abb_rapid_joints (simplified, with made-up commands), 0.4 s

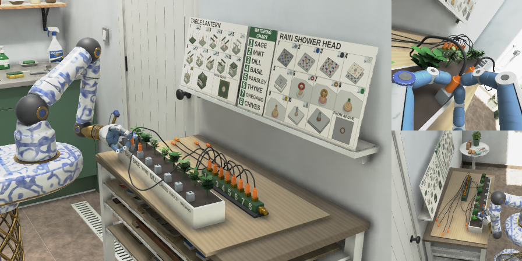R joints -24 54 11 134 94 -97 96, 409 -58 978, 46 -89 -3, -89 -46 4, 16, tips 0 -18 132, 13 8 131, -10 11 131. Torso joints 576. Base. Camera -369 -1752 1623, 50 81 -31, 85 -53 0
MoveAbsJ [-23.9,53.5,11.0,134.4,94.1,-96.6,95.8], v10, fine, tool0;
g_MoveTo 16.2;
Set_thumb [0.0,-18.4,131.7];
Set_index [12.9,8.0,131.4];
Set_middle [-9.9,11.0,130.8];
Set_torso [576.2];
Set_base [0.0,0.0,0.0];

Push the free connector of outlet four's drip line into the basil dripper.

MoveAbsJ [-24.2,52.6,11.4,134.8,94.8,-96.8,95.3], v20, fine, tool0;
g_MoveTo 30.4;
Set_thumb [0.0,-22.8,132.5];
Set_index [20.2,12.0,132.3];
Set_middle [-20.6,11.2,132.4];
Set_base [0.1,0.2,0.0];
